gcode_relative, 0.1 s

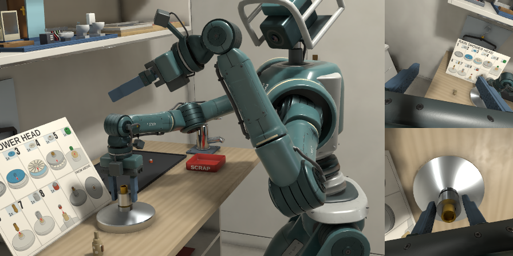R 513 83 74, 0 0 -100, -97 24 0, 51. L 402 436 445, 88 -17 -44, -17 -98 3, 110. Base. Camera 201 1369 606, 8 -96 -25, -100 -7 -4

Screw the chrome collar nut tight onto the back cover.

T1 G91 G1 X-0.1 Y0.0 Z1.5 A0.0 B0.0 C5.2 S50.5
